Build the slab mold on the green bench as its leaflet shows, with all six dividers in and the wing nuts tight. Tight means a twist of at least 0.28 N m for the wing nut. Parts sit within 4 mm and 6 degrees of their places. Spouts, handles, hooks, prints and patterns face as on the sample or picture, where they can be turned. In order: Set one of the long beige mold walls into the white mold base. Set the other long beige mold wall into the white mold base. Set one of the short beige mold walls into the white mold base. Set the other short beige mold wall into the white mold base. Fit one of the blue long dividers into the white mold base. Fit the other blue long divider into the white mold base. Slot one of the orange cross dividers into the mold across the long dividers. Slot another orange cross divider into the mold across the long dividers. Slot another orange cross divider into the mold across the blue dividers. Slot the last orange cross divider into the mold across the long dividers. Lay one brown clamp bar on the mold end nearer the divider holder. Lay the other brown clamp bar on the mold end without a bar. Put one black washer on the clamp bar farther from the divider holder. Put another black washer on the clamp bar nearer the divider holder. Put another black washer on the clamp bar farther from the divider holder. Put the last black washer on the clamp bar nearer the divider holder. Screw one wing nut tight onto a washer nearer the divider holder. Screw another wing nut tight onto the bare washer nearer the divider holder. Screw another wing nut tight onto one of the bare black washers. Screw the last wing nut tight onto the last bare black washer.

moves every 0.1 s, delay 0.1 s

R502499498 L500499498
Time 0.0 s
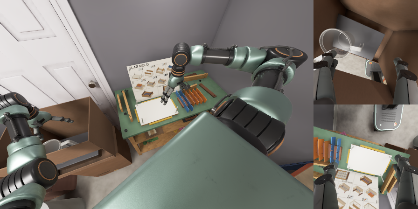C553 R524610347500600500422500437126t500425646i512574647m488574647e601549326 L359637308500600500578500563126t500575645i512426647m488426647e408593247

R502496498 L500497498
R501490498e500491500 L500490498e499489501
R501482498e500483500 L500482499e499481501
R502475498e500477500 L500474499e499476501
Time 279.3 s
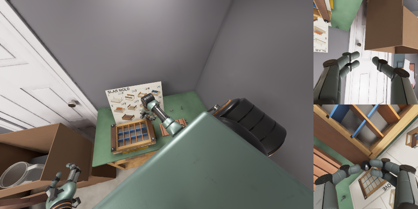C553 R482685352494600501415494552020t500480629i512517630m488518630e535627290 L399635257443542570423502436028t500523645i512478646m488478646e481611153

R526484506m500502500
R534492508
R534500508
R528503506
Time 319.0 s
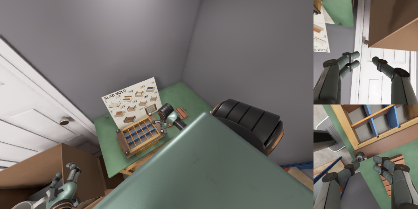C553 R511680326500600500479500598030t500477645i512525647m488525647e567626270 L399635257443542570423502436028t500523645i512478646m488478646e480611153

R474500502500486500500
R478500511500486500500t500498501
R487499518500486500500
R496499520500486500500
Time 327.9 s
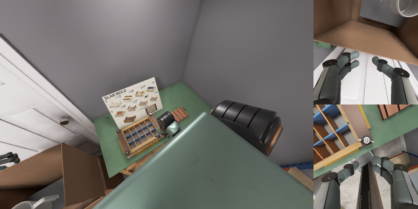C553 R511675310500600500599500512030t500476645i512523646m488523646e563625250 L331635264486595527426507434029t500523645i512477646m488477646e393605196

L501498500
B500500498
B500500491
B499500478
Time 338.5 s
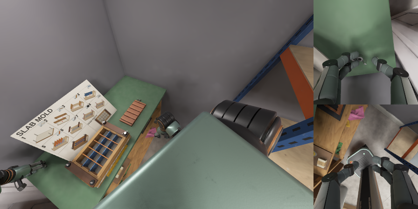C553 R511675311500600500599500512030t500476645i512523646m488523646e562625250 L326678263487595527422507438029t500522645i512476647m488477647e399610203

hold
Lt500503501
hold
L501500499i500501500
L501494499t500504500i500501500
L500487499
L500481499t500501500
L501479500t500498500
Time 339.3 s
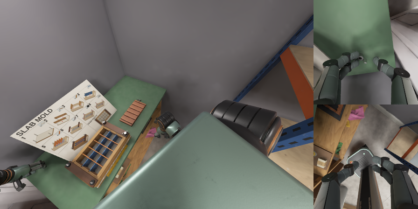C553 R511675310500600500599500512030t500476645i512523646m488523646e563625250 L327676263487595527422507438031t500526646i512477647m488477647e399610202

L502481500
L502484500
L501491499t500499500
hold
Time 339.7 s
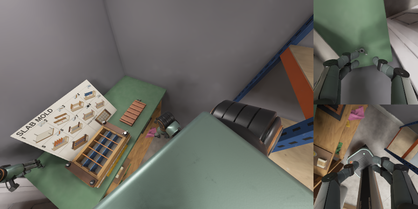C553 R511675310500600500599500512030t500476645i512523646m488523646e562625250 L327669263487595527422507438030t500524646i512477647m488477647e398610200

hold
hold
L502495501499495499500t500498500i500501500m500501500
L502492502497488497500t500495499i500504499m500503499
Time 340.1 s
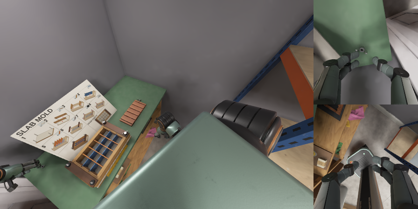C553 R511675310500600500599500512030t500476645i512523646m488523646e563625250 L327668263487595527422508437029t500524646i512477647m488477647e398610199

L503487503496480495500t500498500i500501500m500501500
L503485503495474493500t500496499i500504499m500504499
L503483503495471492500t500499500i500501500m500501500
L503483503495471492500t500501500
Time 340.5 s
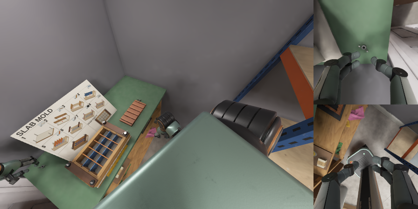C553 R511675310500600500599500512030t500476645i512523646m488523646e563625250 L327664264488598518445509417023t500520645i512480646m488480646e397609204

L503483503495470492500m500500501
L503484503494471493500
L503484503494472493500
L503485502495474493500
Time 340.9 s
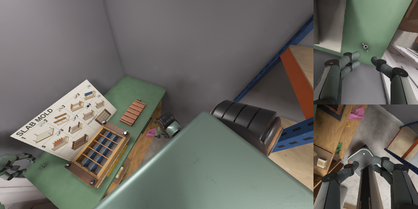C553 R511675310500600500599500512030t500476645i512523646m488523646e563625250 L328657265494600506485505401024t500521645i512480646m488480647e395605212

L502489502497480495500
L502492501498487497500
L502495500499493498500
hold
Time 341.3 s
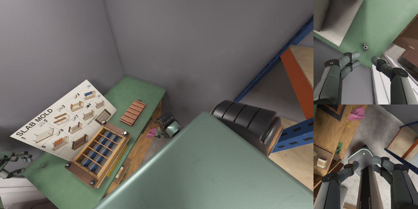C553 R511675310500600500599500512030t500476645i512523646m488523646e563625250 L329653266500600501511501401024t500521645i512480646m488480647e393600217

hold
hold
R501502500 L501502499
R501508500e499509501 L501508499e500508501
R501517500e499518501 L501517499e500517502
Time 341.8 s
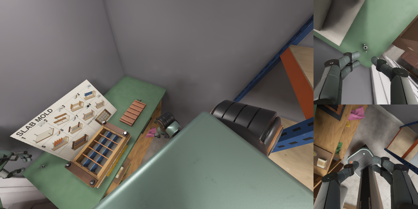C553 R511675310500600500599500512030t500476645i512523646m488523646e563625250 L329653266500600501512501401024t500521645i512480646m488480647e393600218

R501523500e499523500 L501522499e500522502
R500524500e499522500 L501523500e500521502
R501521499e499521500 L501520500e500520502
R501513499e499519501 L501512500e499518501
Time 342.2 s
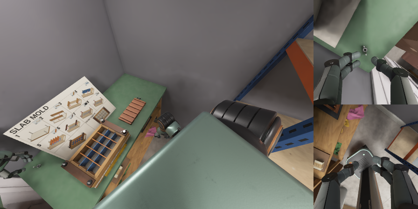C553 R511676311500600500599500512030t500476645i512523646m488523646e563625250 L329654266501600501512501401024t500521645i512480646m488480647e393600218

L501503499
L501499499
hold
hold
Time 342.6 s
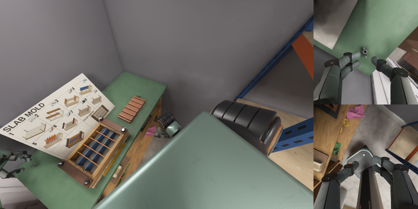C553 R511675310500600500599500512030t500476645i512523646m488523646e563625250 L329653266500600501512501401024t500521645i512480646m488480647e393600218

hold
L501511500
L502523500500499500500
L502529499499498500500
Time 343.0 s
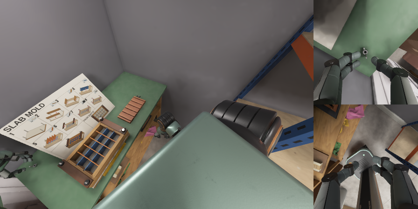C553 R511675310500600500599500512030t500476645i512523646m488523646e563625250 L329656266501600501512501401024t500521645i512480646m488480647e393600218

L501526499
L502518500
L502511500
hold
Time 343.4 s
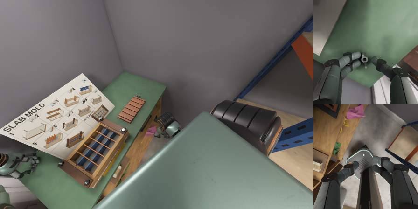C553 R511675310500600500599500512030t500476645i512523646m488523646e563625250 L329666266501600500513500401024t500521645i512480646m488480647e394600220

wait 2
Lm500499500
L501501499t500497500i500503500m500504500
Lt500496500i500504500m500505500
hold
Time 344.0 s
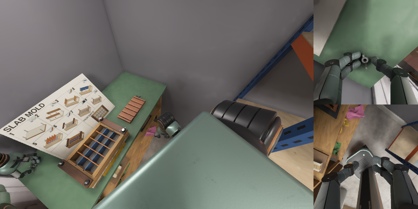C553 R511675310500600500599500512030t500476645i512523646m488523646e562625250 L329666266500600501513501401022t500521645i512481646m488481647e393600220

Lt500496500i500504500m500505500
Lt500496500i500504500m500505500
Lt500496500i500504500m500505500
Lt500496500i500504500m500505500
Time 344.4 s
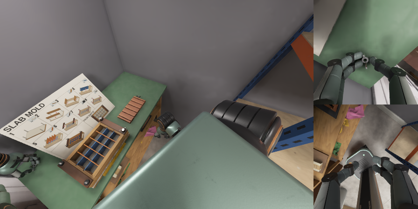C553 R511675310500600500599500512030t500476645i512523646m488523646e562625250 L329666266500600500513500401013t500517645i512486646m488487647e393600220

Lt500496500i500504500m500505500
Lt500495500i500504500m500505500
Lt500499500i500499500m500501500
Lt500495498i500503499m500503498
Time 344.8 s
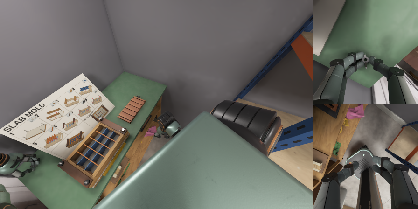C553 R511675311500600500599500512030t500476645i512523646m488523646e562625250 L329666266500600500513500401008t500515646i512489647m488490647e393600220

Lt500490495i500506497m500507496
Lt500487494i500510496m500510496
Lm500508497
Lm500508497
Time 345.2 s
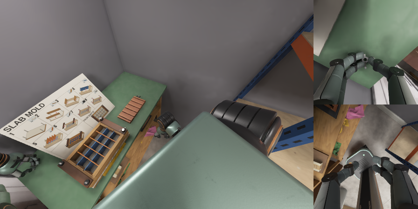C553 R511675311500600500599500512030t500476645i512523646m488523646e562625250 L329666266500600500513500401005t500513644i512490646m488492646e394600220

Lm500507497
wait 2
R501496500e500497501 L501497499e500497499
R501490500e500491501 L501491499e500491499
R500483500e499483500 L500483499t500491497i500508497m500505498e500484500
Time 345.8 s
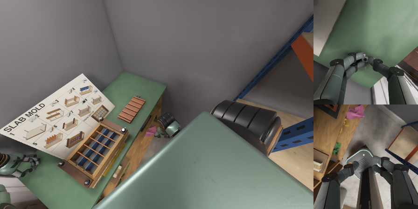C553 R511675310500600500599500512030t500476645i512523646m488523646e563626250 L329667266501600500513500401005t500513644i512490646m488492646e394600220

R501477499e499480500 L501476499t500493498i500506498m500504499e500479500
R501472499e499479501 L501471499e500479499
R501474499e499479502 L502473499t500493497m500504498e500479500
R501477500e499479501 L501476500i500507497m500505498e500478500
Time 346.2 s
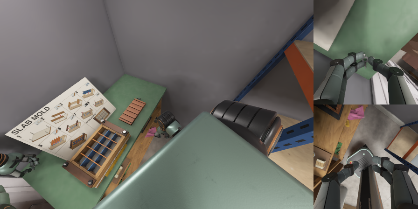C553 R511673310500600500599500512030t500476645i512523646m488523646e563626250 L329665266500600501513500401005t500513645i512489646m488492646e394601220

R501481500e500479501 L501480500e500479501
R501480500e500479501 L501478500e500478501
R501479500e499479501 L502478499e500479500
R501478499e499479501 L501477500e500478501
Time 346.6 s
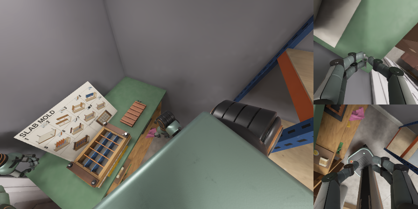C553 R511673310500600500599500512030t500476645i512523646m488523646e563626250 L329665266500600500513500401005t500513645i512489646m488492646e394601219

R501480499e499480500 L501479499e500479501
R501481499e499480500 L501480500e500479501
R501480500e499480501 L501479500e500479500
R501479500e499479501 L501478500e500479501
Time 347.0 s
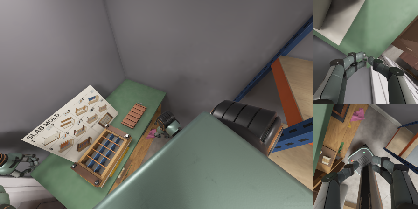C553 R511673310500600500599500512030t500476645i512523646m488523646e563626250 L329665266500600500513500401005t500513645i512489646m488492646e394601220

R501479500e499479501 L501478499e500479500
R501480500e499479501 L502479499e500479500
R501483499e500479500 L502482499e500478501
R501489499e500483500 L501488500e500482502
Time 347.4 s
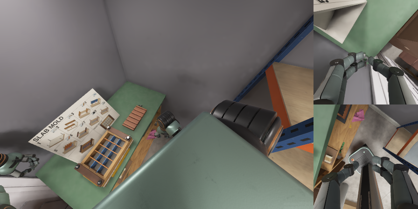C553 R511674310500600500599500512030t500476645i512523646m488523646e563626250 L329665266500600500513500401005t500513645i512489646m488492646e394601219

R501495499e500492500 Le500490502
R501499500e499499501
hold
hold
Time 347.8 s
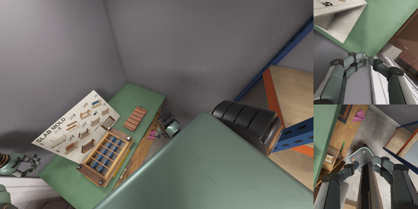C553 R511675310500600500599500512030t500476645i512523646m488523646e563625250 L329667266500600500513500401005t500513645i512489646m488492646e394600220

hold
L512499497
L523500495501500501500
L537502492
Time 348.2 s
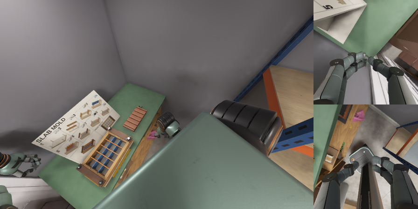C553 R511675310500600500599500512030t500476645i512523646m488523646e563625250 L332667265500600500513500401005t500513645i512489646m488492646e395601219

L545501491t500492497i500508497m500506498
L552503490m500505498
L553503492501500501500t500491496m500506497
L552504495t500490496i500510496m500507497
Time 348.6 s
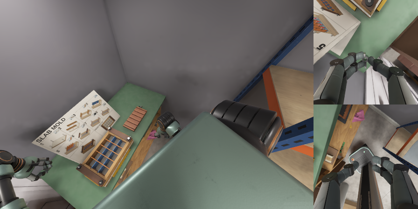C553 R511675310500600500599500512030t500476645i512523646m488523646e563625250 L349668262499600501513501401005t500513645i512489646m488492646e405615207

L552505499t500489496
L549506505t500491497i500509497m500505498
L542506509501500500500t500493497i500507497m500504498
L532506510
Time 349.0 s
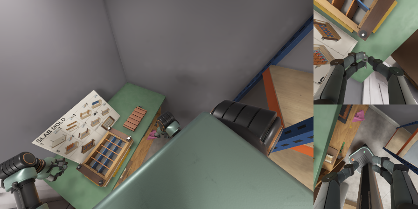C553 R511675311500600500599500512030t500476645i512523646m488523646e562625250 L370671263498600502513503401005t500513645i512489646m488492646e420623201

L522504509
L510501505
L503500501
hold
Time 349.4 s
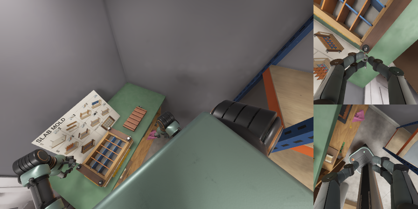C553 R511675311500600500599500512030t500476645i512523646m488523646e562625250 L377673265498600503513503401005t500513645i512490646m488492646e428626203

hold
L505505500501500499500
L508510501501500498500
L508513500501500498500
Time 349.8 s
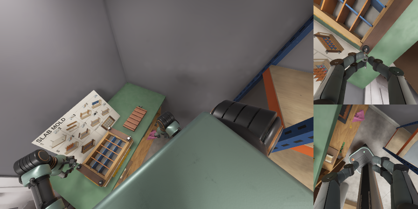C553 R511675311500600500599500512030t500476645i512523646m488523646e562625250 L378674266499600503513504401005t500513645i512490646m488492646e428626203

L505512500
hold
L501502499
hold
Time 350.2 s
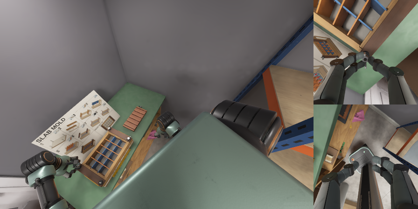C553 R511675311500600500599500512030t500476645i512523646m488523646e562625250 L380679266500600504513504401005t500513645i512490646m488492646e430627203

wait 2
L500501500
L500503500
L501504500
L501504499
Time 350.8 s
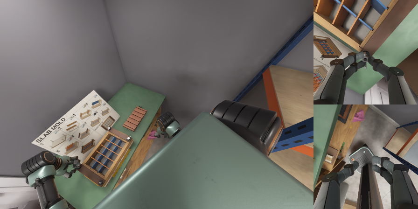C553 R511675311500600500599500512030t500476645i512523646m488523646e562625250 L379679266500600504513504401005t500513645i512490646m488492646e430627203

L501504499
L500503499
hold
L501499499t500491497i500509497
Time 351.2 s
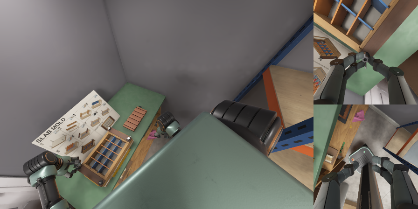C553 R511675311500600500599500512030t500476645i512523646m488523646e562625250 L379681266500600504513504401005t500513645i512490646m488492646e430627203

hold
hold
Li500509496
hold
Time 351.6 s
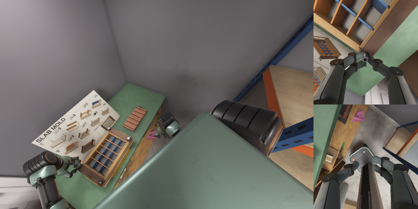C553 R511675311500600500599500512030t500476645i512523646m488523646e562625250 L380681266500600504513504401005t500513645i512490646m488492646e430627203

hold
L500499500t500496498i500505498m500502499
Lt500501500i500500501m500501500
L500498501499500500500t500502500i500498500m500498500
L499497502498500500500t500502500i500497500m500497500
L499497503497500500500t500503500i500496500m500496500
L498497503497499500500t500507500i500492500m500490500
